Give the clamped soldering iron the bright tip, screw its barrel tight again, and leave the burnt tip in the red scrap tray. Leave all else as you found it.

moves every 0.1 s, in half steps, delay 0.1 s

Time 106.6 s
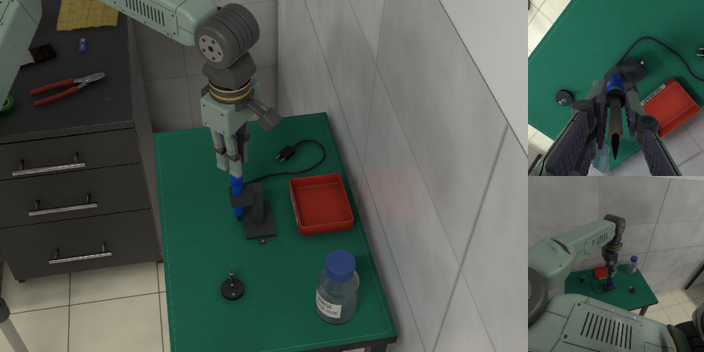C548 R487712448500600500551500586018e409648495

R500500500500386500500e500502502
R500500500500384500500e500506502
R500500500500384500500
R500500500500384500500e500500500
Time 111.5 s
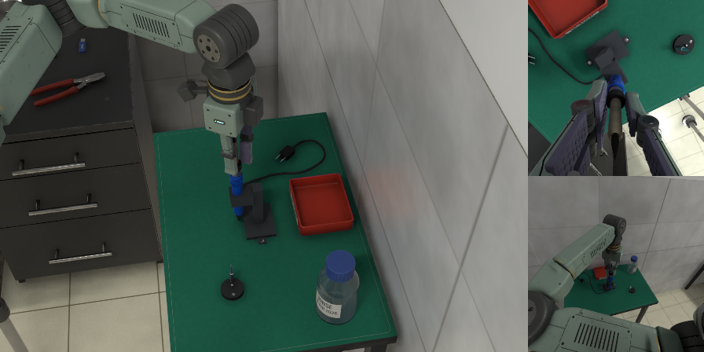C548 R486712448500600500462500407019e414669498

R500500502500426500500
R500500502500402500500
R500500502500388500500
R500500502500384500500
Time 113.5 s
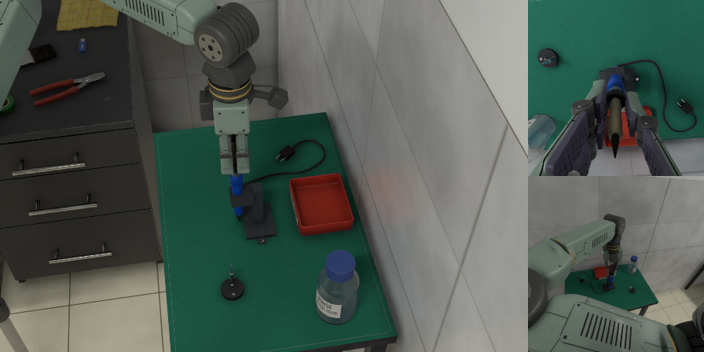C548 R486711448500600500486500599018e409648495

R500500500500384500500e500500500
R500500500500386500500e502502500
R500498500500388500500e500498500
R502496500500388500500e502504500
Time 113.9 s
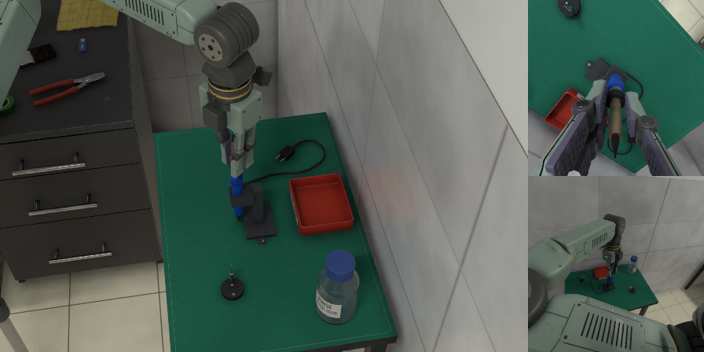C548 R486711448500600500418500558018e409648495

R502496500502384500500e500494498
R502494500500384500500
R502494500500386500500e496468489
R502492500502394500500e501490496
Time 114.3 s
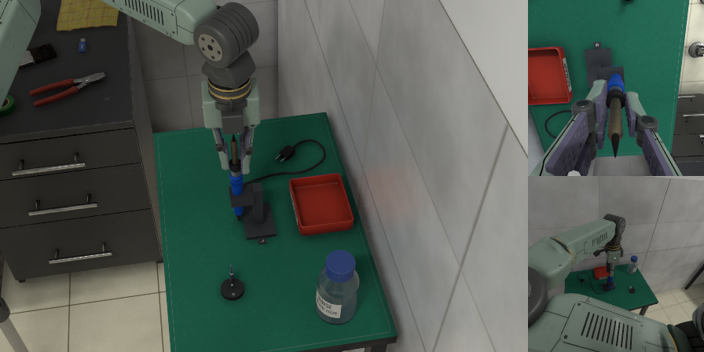C548 R486711448500600500402500482018e409646494

R502492500500430500500e502506502
R502492500500470500500
hold
hold
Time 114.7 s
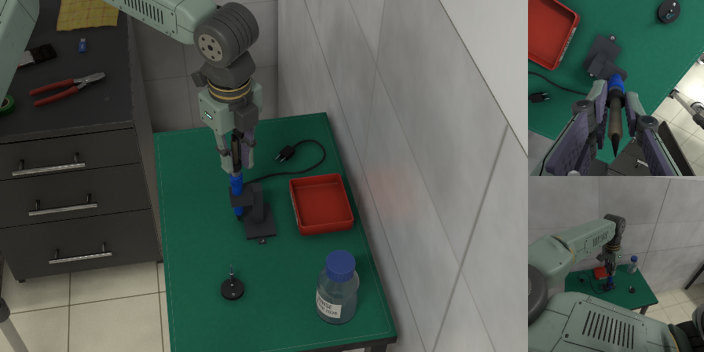C548 R486711448500600500424500436018e409646494

R502494502500502500510
R502496502500506500508
R502498500500522500500
R500502500500542500500
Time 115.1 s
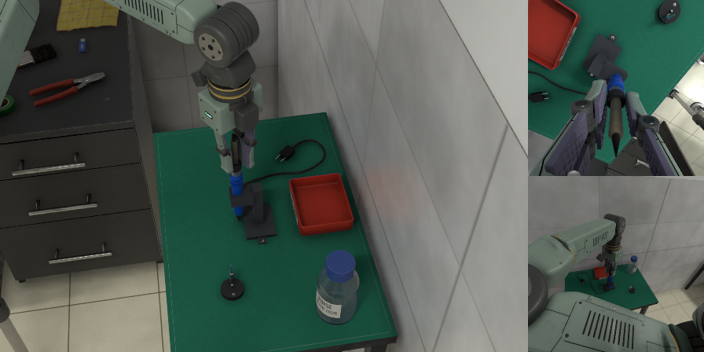C548 R487711448500600500423500436022e409646494

R498504500500574500500
R498502500500600500500
R500500500500612500500
R500500500502614500500e509540510
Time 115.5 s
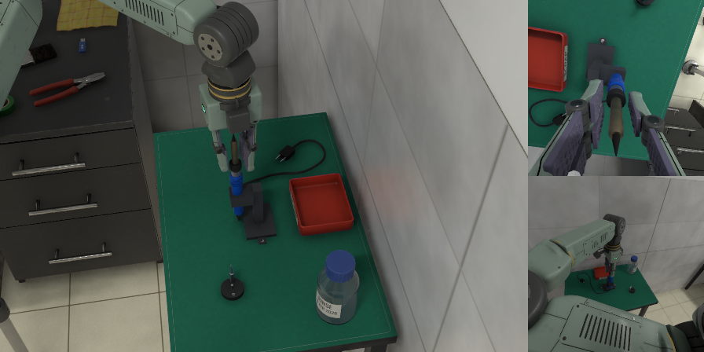C548 R486711448500600500402500479026e409650496

R500500500500616500500
R500500498500616500500
R502500500500616500500
R500500500500618500500
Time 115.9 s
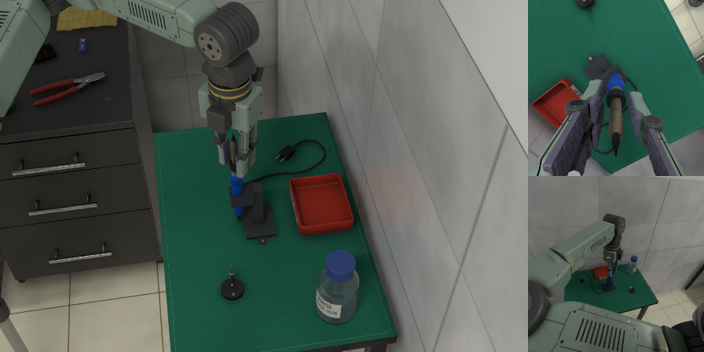C548 R487711448500600500417500556026e411658497

R500500500500616500500
R500500500502616500500
R500502500500616500500e504510501
R500500500500616500500e498494500
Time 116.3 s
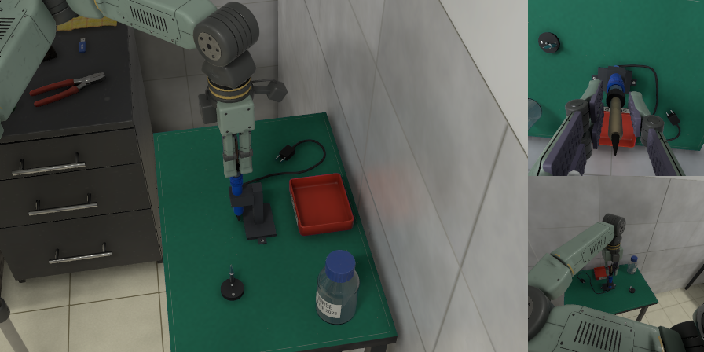C548 R486711448500600500484500599026e413663498

R500500500500614500500
R500500500500616500500e502508500
R500500500500616500500e498494500
R500498500500616500500
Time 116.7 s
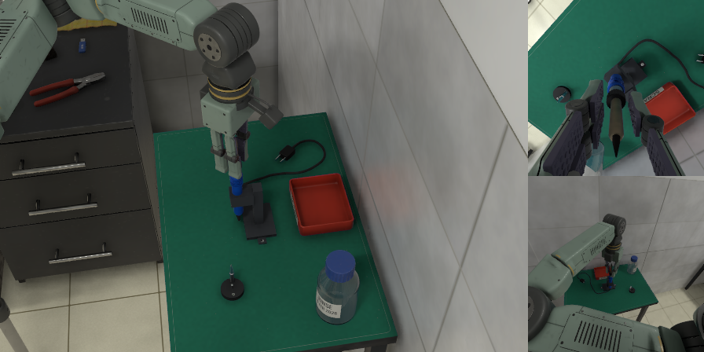C548 R487711448500600500562500579026e413664498

R500498500500616500500
R500502500500616500500e500502500
R500502500500616500500e494484499
R500500500500616500500
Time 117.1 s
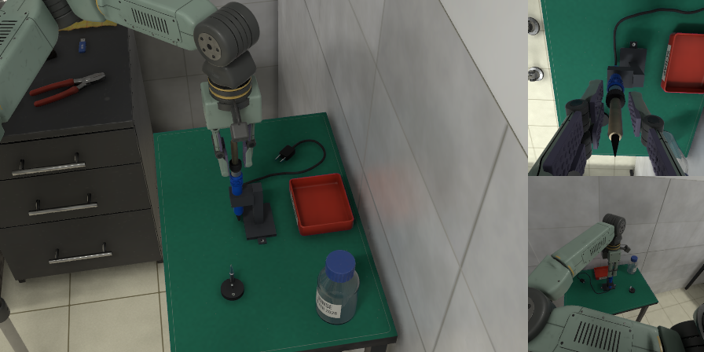C548 R487711448500600500600500509026e413664498

R500500500500616500500
R500500500500616500500e500500500
R500500500500616500500e498492500
R500498500500618500500
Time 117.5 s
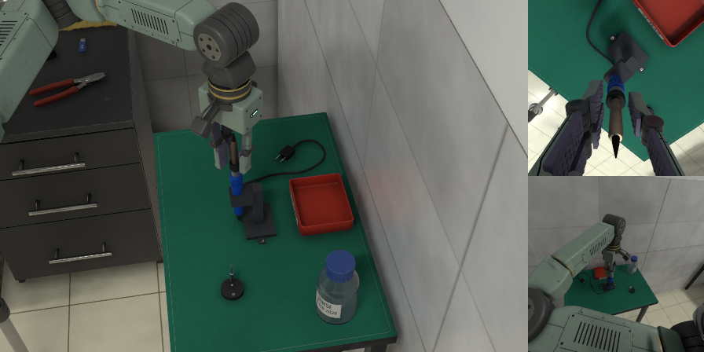C548 R487711448500600500575500434026e413664498

R500500500500616500500e504514501
R500500500500616500500e498488498
R500500500502618500500
R500500500500608500482
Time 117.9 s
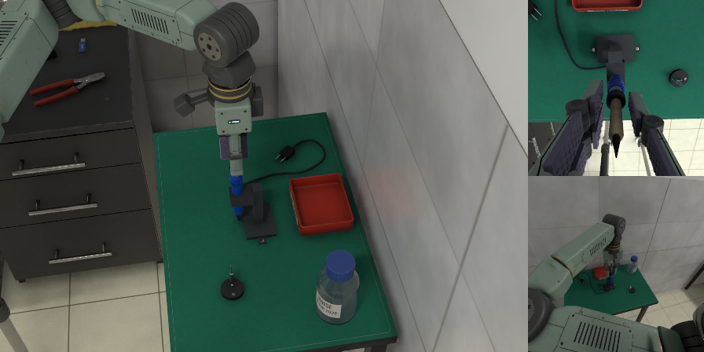C548 R486711448500600500501500400026e413664498

R500500500500568500500
R500500500500522500500
R500500500500484500500
R500500502500458500500
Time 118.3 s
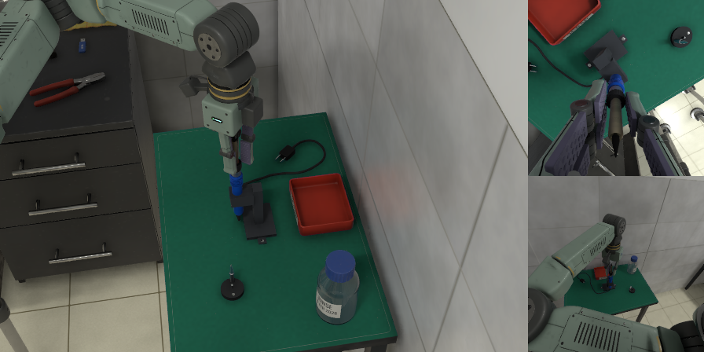C548 R486711448500600500453500412019e413666498

R500500502500426500500
R500500502500400500500
R500500502500386500500
R500500502500382500500
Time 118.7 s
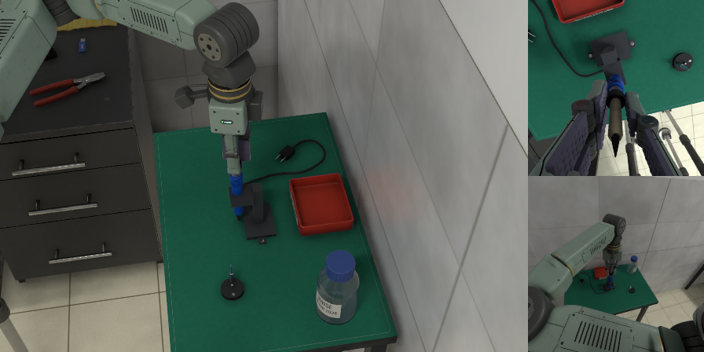C548 R487711448500600500497500400019e412663498

R500500502500380500500e491462494
R500500502500384500500
R500500500500382500500
R500500500500382500500
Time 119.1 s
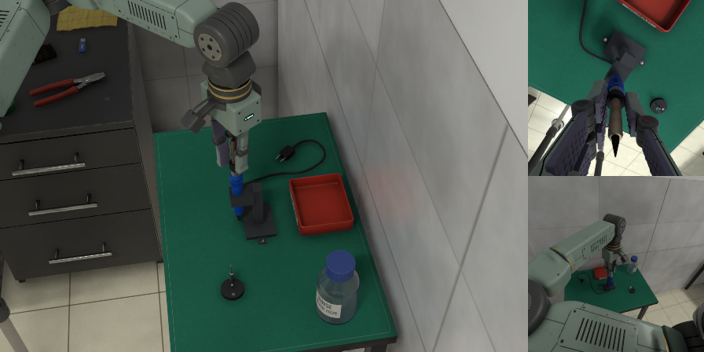C548 R487711448500600500571500429018e411656497

R500500500500382500500
R500500500500382500500
R500500500500386500500e497484495
R500500500500382500500e498494498
